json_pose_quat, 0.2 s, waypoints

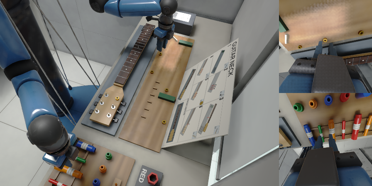R 373 -424 83, 0 0 -100, -1 -100 0, 23. L 504 230 64, -1 0 -100, -43 -90 0, 23. Base. Camera 631 -537 742, -16 55 -82, 94 33 3
{"right": {"position": [0.373, -0.424, 0.083], "rotation": [0.000, 1.000, -0.007, 0.000], "gripper": 0.023}, "left": {"position": [0.504, 0.230, 0.064], "rotation": [0.002, 0.976, -0.218, -0.003], "gripper": 0.023}, "base": [0.000, 0.000, 0.000]}

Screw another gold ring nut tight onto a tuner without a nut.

{"right": {"position": [0.373, -0.425, 0.083], "rotation": [0.000, 1.000, -0.007, -0.001]}, "left": {"position": [0.504, 0.231, 0.047], "rotation": [-0.002, 0.977, -0.211, -0.002]}}
